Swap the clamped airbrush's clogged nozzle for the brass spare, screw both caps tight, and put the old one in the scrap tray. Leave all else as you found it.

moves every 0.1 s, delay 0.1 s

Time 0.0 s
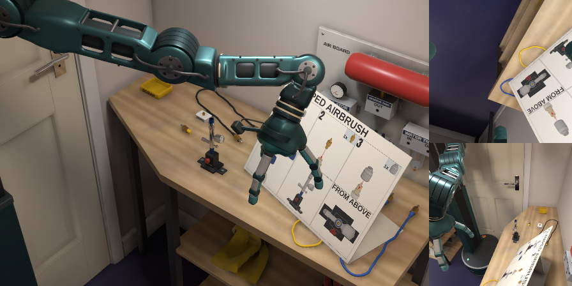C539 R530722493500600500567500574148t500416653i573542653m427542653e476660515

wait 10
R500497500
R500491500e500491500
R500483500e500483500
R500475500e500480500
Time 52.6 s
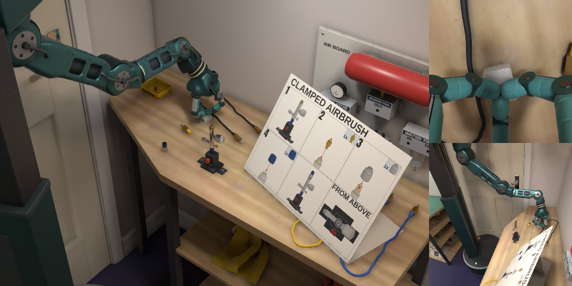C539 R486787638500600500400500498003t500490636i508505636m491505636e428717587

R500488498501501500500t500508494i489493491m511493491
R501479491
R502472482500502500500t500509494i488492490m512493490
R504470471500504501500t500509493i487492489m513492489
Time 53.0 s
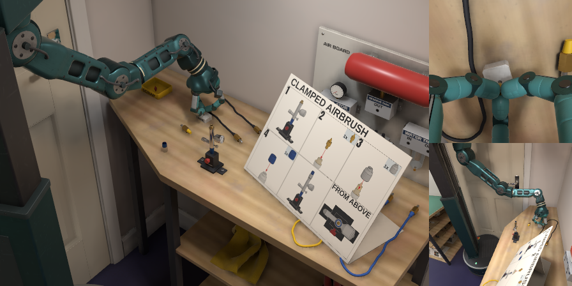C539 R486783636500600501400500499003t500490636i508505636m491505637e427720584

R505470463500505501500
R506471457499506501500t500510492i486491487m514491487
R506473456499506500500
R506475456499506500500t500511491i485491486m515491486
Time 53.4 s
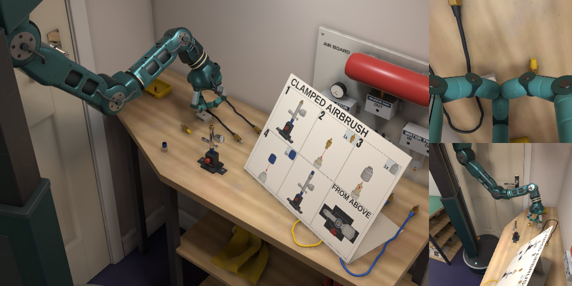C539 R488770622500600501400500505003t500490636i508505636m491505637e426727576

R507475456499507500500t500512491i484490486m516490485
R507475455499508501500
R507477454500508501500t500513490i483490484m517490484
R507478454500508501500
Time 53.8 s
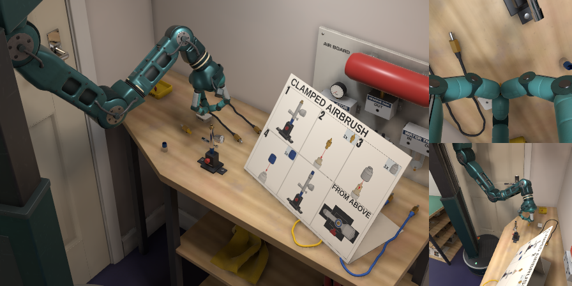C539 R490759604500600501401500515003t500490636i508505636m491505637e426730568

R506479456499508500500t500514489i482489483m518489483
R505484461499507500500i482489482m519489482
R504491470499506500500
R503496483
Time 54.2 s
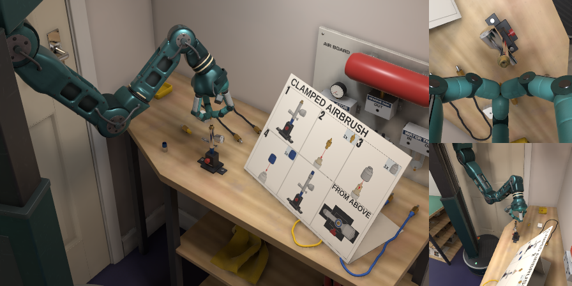C539 R492751585500600501403500526003t500490636i508505636m491505637e429732561

hold
hold
hold
hold
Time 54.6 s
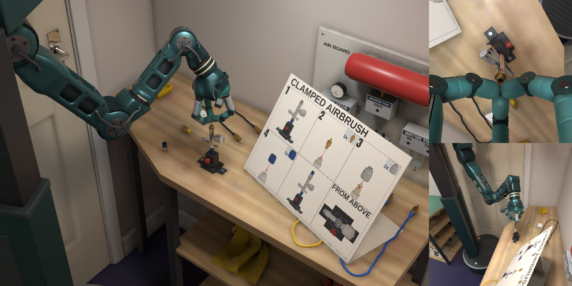C539 R493750581500600500404500529003t500490636i508505636m491505637e430732560

R500503500
R500506500499500501500
R500506500
R500504501500500500500
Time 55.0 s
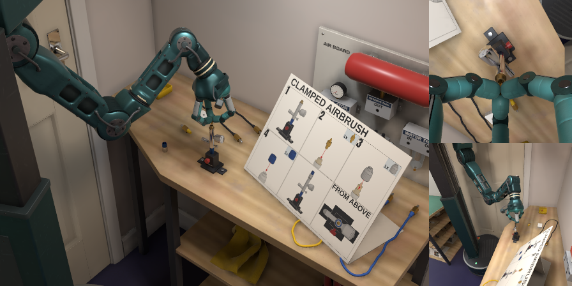C539 R493751581500600500404500529003t500490636i508505636m491505637e429732560

R500502501
R501500501
R500500501
R499500501
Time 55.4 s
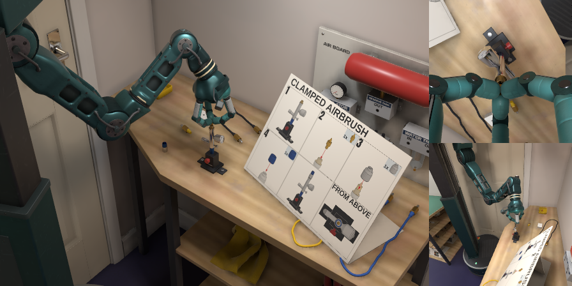C539 R493752581500600500404500529003t500490636i508505636m491505637e429732559

R498500500
R499500499
R500500498
R501500498500501500500
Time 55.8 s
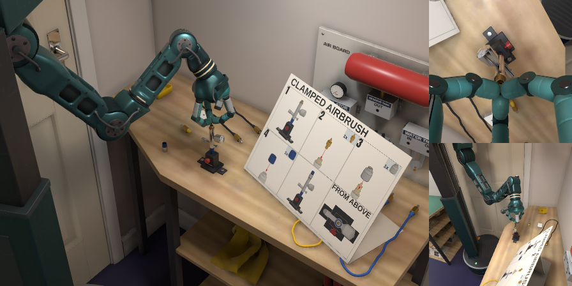C539 R492752581500600500404500529003t500490636i508505636m491505637e429732559

hold
R502500500
R502500501
R501500502
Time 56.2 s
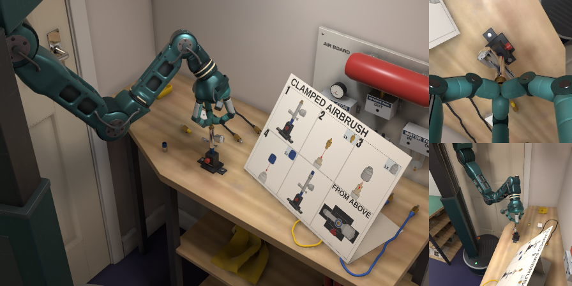C539 R493752581500600500404500529003t500490636i508505636m491505637e429732559

R500501501
R499502500
hold
hold
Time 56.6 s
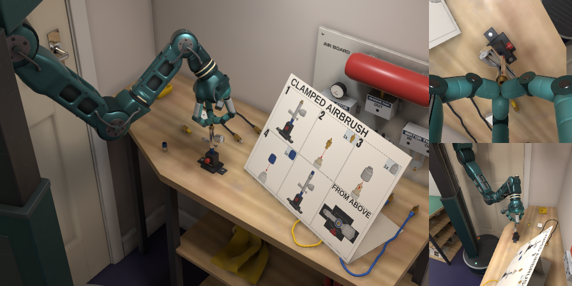C539 R493752581500600500404500529003t500490636i508505636m491505637e429732560

R499501500
R499500500
hold
R500500500500499500500
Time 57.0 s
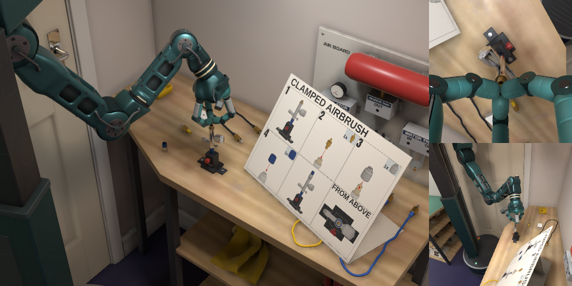C539 R493752581500600500404500529003t500490636i508505636m491505637e429732559

Rt500514488i482488482
hold
R500501501i482488482
Ri482488482
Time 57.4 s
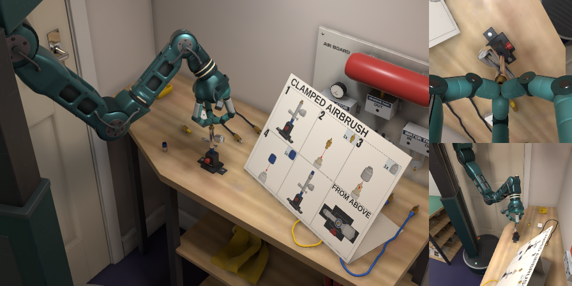C539 R493752581500600500404500529003t500490636i508505636m491505637e429732559

R499500500i482488483
R499500499
hold
R501500499i482488482
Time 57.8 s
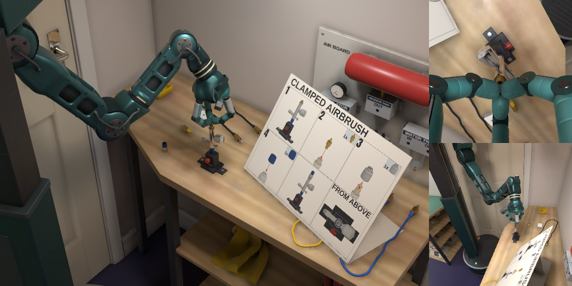C539 R493752581500600500404500529003t500490636i508505636m491505637e429732559

R501500499500501500500i482488482
R502500500i482488482
R502500501500500500500i482488482
Ri482488482
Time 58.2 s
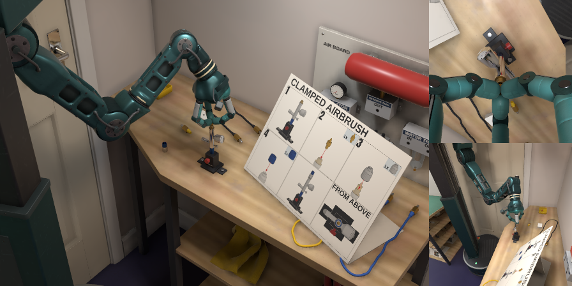C539 R493752581500600500404500529003t500490636i508505636m491505637e429732559

R500500501i482488482
Ri482488483m518488482
R499501501i482488482m518488481
R498501500i482488482m518488481
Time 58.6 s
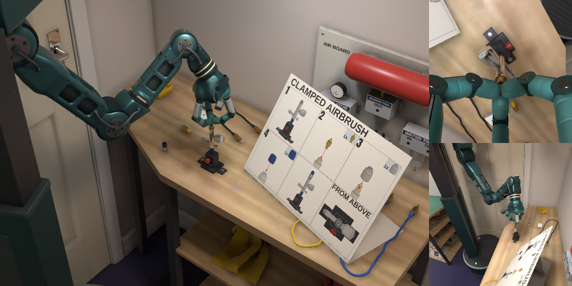C539 R493752581500600500404500529003t500490636i508505636m491505637e429732559

R499500499i482488482m518488481
R500500498i482488482m518488481
R501500498i482488482m518488481
R502500499i482488482m518488481
